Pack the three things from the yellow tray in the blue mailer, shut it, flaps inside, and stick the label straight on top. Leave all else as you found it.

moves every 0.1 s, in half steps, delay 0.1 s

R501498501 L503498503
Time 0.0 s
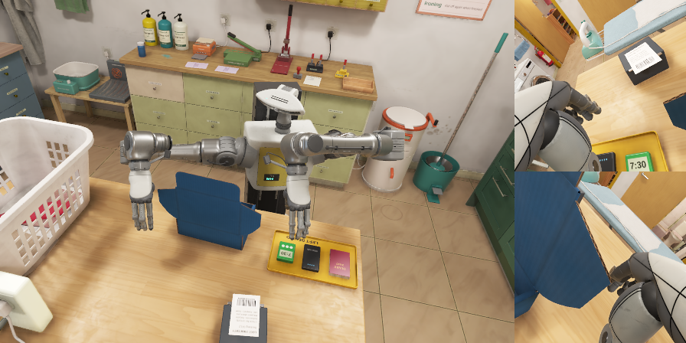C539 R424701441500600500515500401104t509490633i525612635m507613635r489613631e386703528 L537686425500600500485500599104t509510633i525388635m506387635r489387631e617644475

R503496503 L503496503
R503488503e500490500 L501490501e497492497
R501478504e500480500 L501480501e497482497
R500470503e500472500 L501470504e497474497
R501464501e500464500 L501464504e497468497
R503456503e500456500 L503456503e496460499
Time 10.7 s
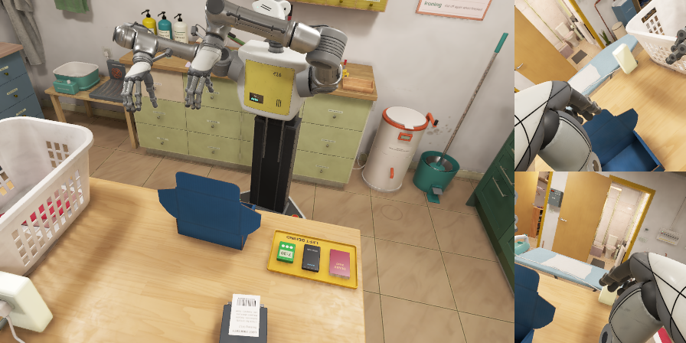C539 R415634499520589459472465411104t509490633i525612635m506613635r489613631e376616620 L462618491500600500536500593104t509510633i525388635m506387635r489387631e557576494

R489498497501502516500
hold
R501498501
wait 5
R506496503
R507496504
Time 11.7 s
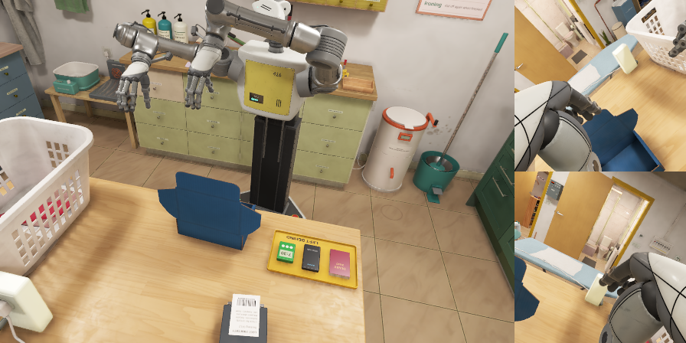C539 R411634498509591460475463411104t509490633i525612635m506613635r489613631e376615618 L462618491500600500536500593104t509510633i525388635m506387635r489387631e557576494

R506496503
hold
hold
R504500501 L504500501
R504508501e499514496 L504510501e496514499
R504524501e499530496 L504524501e496530499
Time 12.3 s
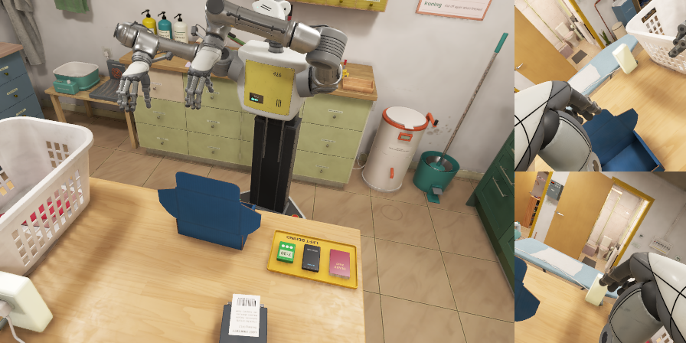C539 R411634498509591460475463411104t509490633i525612635m506613635r489613631e376615618 L462618491500600500536500593104t509510633i525388635m506387635r489387631e557576494

R503538500e499542496 L501538501e494542500
R503540500e500546497 L501540501e496544501
R501532501e500542497 L503532503e497538500
R503516503e500526497 L504516501e496524499
hold
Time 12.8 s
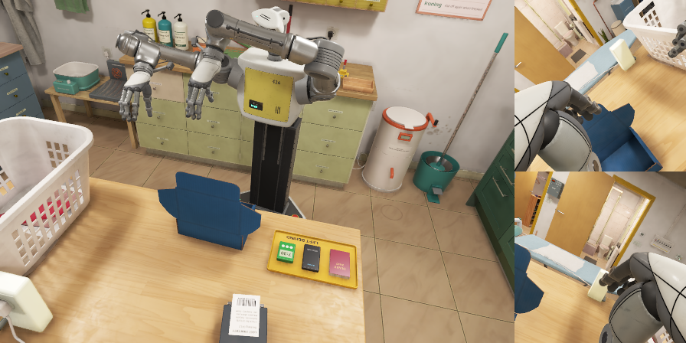C539 R411643498509591460475463411104t509490633i525612635m506613635r489613631e376624618 L462627491500600500536500593104t509510633i525388635m506387635r489387631e556585494

hold
hold
hold
hold
Lt500502500i500497499m500499500
Lt499510496i500488494m500492496r500496498
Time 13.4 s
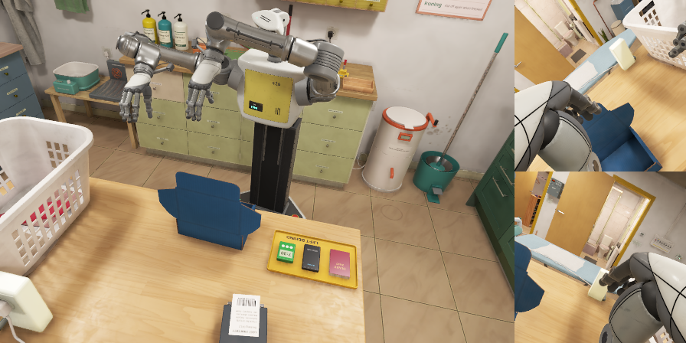C539 R411644498509591460475463411104t509490633i525612635m506613635r489613631e376625618 L462628491500600500536500593104t509510633i525387635m506387635r489387631e556586494

Lt498520490i500478486m500482489r500489494
Lt497524485i500476482m500475481r500480486
Lt498519487i500482484m500477481r500475480
Li500492491m500487488
Lt500505496i500495494r500491491
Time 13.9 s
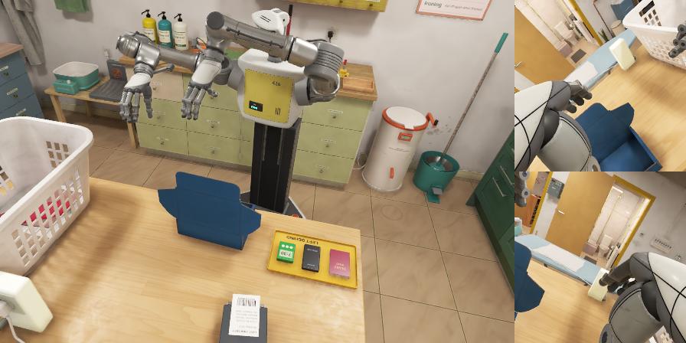C539 R411644498509591460475463411104t509490633i525612635m506613635r489613631e376625618 L462628491500600500536500593104t506536618i525361616m507360615r489363614e556586494

Lr500497496
Lt500501498m500500499
Rt500501500i500499500m500499500r500499500 Li500502501m500501501r500500501
R507518482t501504501i500496501m500496500r500496500 L527514488t500499500i500506505m500505504r500504505
R515544455t501507500i500493500m500492500r500493500 L560538467500498500500t501494504i500509508m500508508r500508508
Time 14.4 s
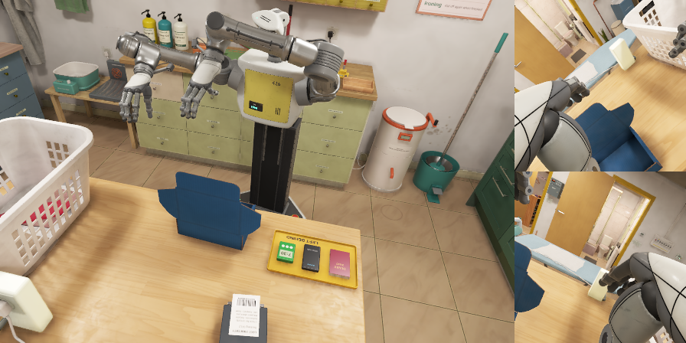C539 R411644498509591459475463411104t509491633i525611635m506612635r489613631e376625618 L463628491500600500536500593104t506539615i525359613m507358613r489357609e556586494

R522560437t501509500i500491500m500490500r500490500 L581554452501496501500t501492508i500510510m500510510r500510509
R521564432499498501500t502510500i500490500m500489500r500489500 L586556448t501489510i500511510m500511510r500511509
R519564437t502510500i500490500m500489500r500489500 L583552453500498500500t501489508i500511509m500511509r500511509
R516562442t502510500i500490500m500489500r500490500 L581552457499498501500t501489505i500512508m500511508r500511508
R512544461t502511500i500489500m500489500r500490500 L581552457500496500500t501491503i500507504m500511507r500511507
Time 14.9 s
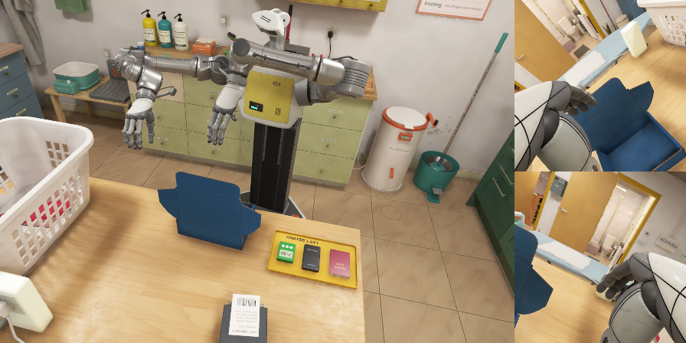C539 R416661481509591460476463410075t511505634i525596636m506596635r489597631e375636602 L483642478499600500534500594104t507525626i525375627m507374628r489373623e576594486

R507516485t502511500i500489500m500489500r500489500 L581554455500496500500i500507504m500506504r500506503
Rt502511500i500489500m500489500r500489500 L583554453500496500500t501497501i500505503m500505503r500505503
R503496503t502510501i500489500m500489500r500489500 L583552453t500497501
Rt501509501i500489500m500490500r500489500 L581552455501498501500t499501500i500503501m500503501
Rt501509500i500489500m500490500r500489500 L581554452501496501500t500501499i500501500m500501500r500500501
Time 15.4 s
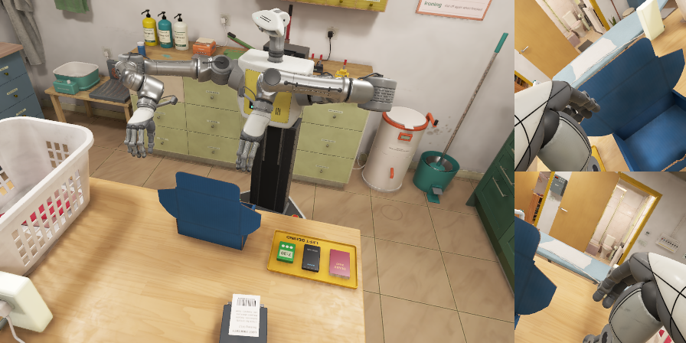C539 R417665477509591459476462411041t514521634i525579636m506579635r489580631e376640596 L505657465498600500531500595104t508516630i525384633m506384634r489383629e599604484

Rt502510500i500489500m500489500r500489500 L581554452t500497502r500501500e573532512
Rt502510500i500494500m500495500r500495500 L583554453500496500500t500488503i500505502m500503500e570528518
Rt501504500i500495500m500495500r500495500 L581554455t500479504i500510503m500506500
Rt501504500m500497500r500497500 L580554453499496501500t500500499i500499500m500499500r500499500
Rt500503499i500497499m500498499 L580552453t499507498r500499500
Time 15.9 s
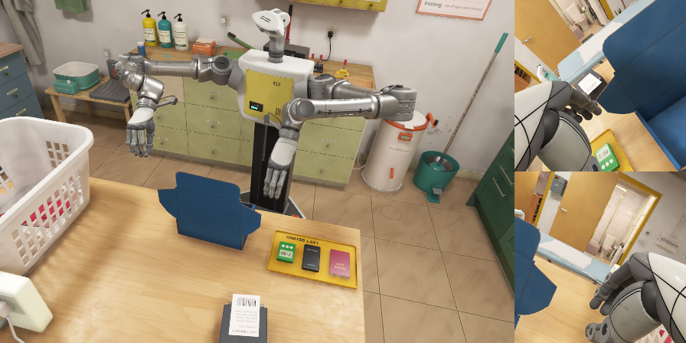C539 R417665477509591459476462411017t516533634i525566636m506567636r489568631e376640596 L526673452497600501529500596097t510503633i525392635m506388634r489384629e620613488

Rt500500499i500499500m500499500 L580552453501496501500i500493498
Rt500501500i500501500 L581554452
Ri500501500 L580554453499496501500
L581554455
L580552456499496501500e534520520
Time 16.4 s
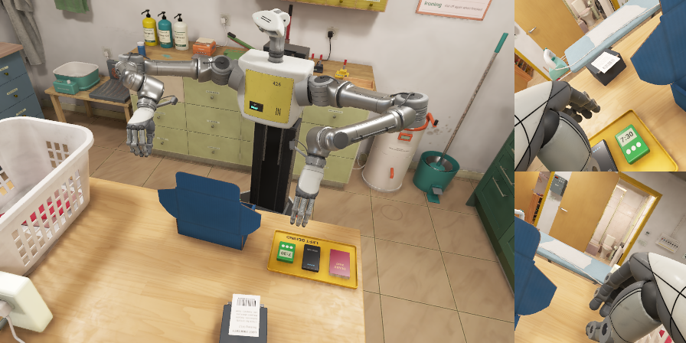C539 R417665477509591459476462411014t516535634i525565635m506566636r489566631e376640596 L548688438496600501526500597104t509513631i525384633m506384634r489383629e635621495

L580552453e529516519
L579554455
L580554453499496501500
L580554453
L580554453499496501500
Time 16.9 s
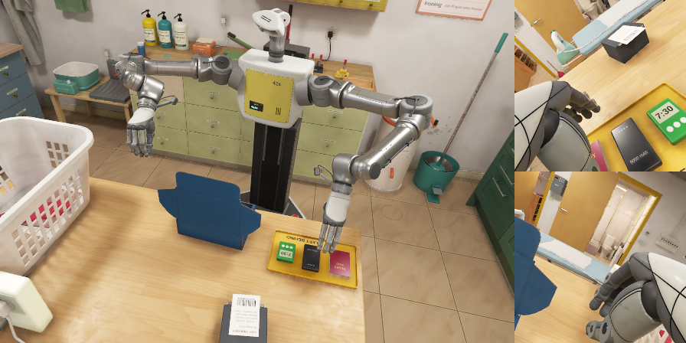C539 R417665477509591459476462411014t516536634i525565635m506566636r489566631e376640596 L569703425495600501523501597104t508513631i525384633m506384634r489383629e643626500

L579552455499496501500
L556536468
L523514489
hold
hold
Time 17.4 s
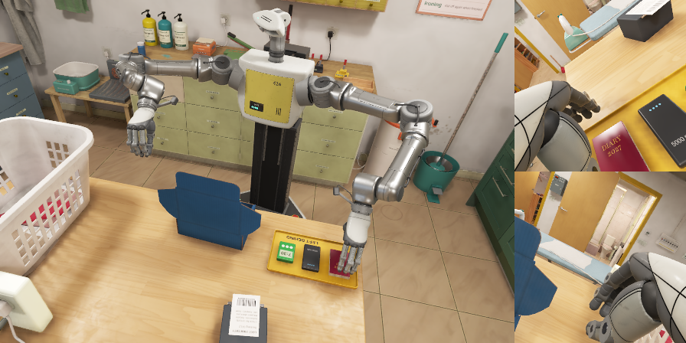C539 R417665477509591459476462411014t516536634i525565635m506566636r489566631e376640596 L583712417495600500521501598104t508513631i525384633m506384634r489383629e646632502

hold
hold
R500498503 L499496504
R497498503 L497494506
hold
hold
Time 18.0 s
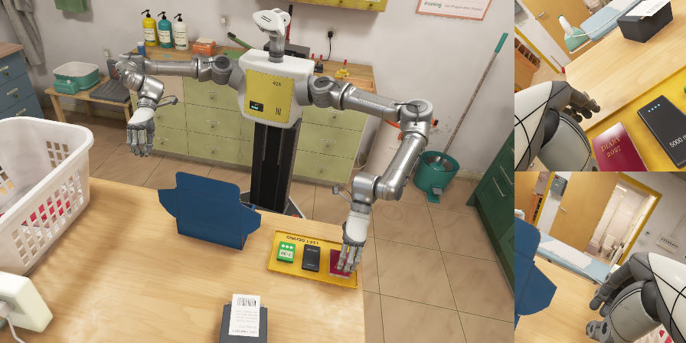C539 R417665477509591459476462411014t516536634i525565635m506566636r489566631e376640596 L583712417495600500521501598104t508513631i525384633m506384634r489383629e646631502

hold
L499502501
L499522501503500500500
L500540503
L500542503
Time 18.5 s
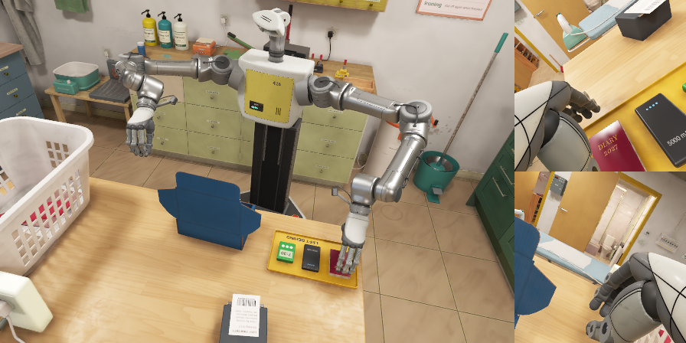C539 R416665477509591459476462411014t516536634i525565635m506566636r489566631e376640596 L582715417495600501521500598104t508513631i525384633m506384634r489383629e646632501

L500536503
L500530503
L500526503
L501516501e489506489
hold
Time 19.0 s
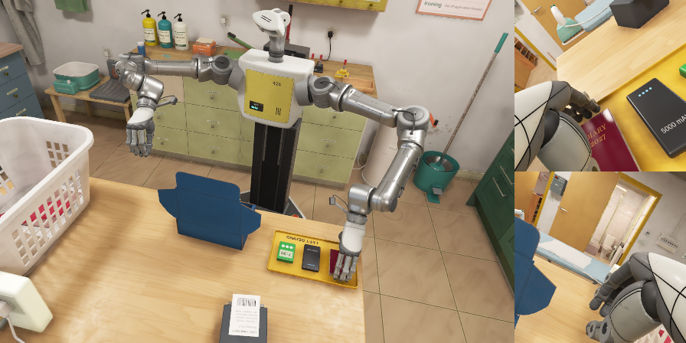C539 R416665477509591459476462411014t516536634i525565635m506566636r489566631e376640596 L582724417495600501521500598104t508513631i525384633m506384634r489383629e644637499

hold
Li500502501m500502501r500502501
Lt500497502i500506502m500506501r500505502
L500498503t501494503i500509502m500509501r500508502
Lt501491502i500510501m500511500r500510501
